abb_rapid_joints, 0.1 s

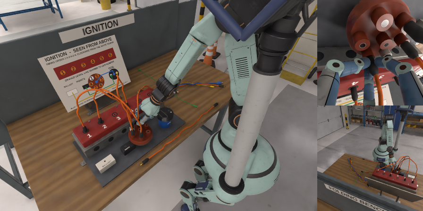R joints -19 9 139 113 9 -155, 374 185 957, 39 33 -86, 37 80 48, 10, tips 0 -8 143, 9 12 147, -15 5 149. Torso joints 275. Base. Camera -45 595 1621, 43 -58 -69, -80 -60 1
MoveAbsJ [-19.2,8.5,139.1,113.2,9.3,-154.8], vmax, fine, tool0;
g_MoveTo 10.2;
Set_thumb [0.0,-8.3,142.6];
Set_index [9.1,12.0,147.0];
Set_middle [-15.0,5.3,148.5];
Set_torso [275.4];
Set_base [0.0,0.0,0.0];

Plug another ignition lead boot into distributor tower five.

MoveAbsJ [-19.3,9.1,138.8,111.6,9.0,-153.2], vmax, fine, tool0;
g_MoveTo 0.0;
Set_thumb [0.0,-0.9,139.2];
Set_index [-9.8,-5.3,133.6];
Set_middle [10.3,-5.8,133.8];
Set_base [0.0,0.1,0.0];
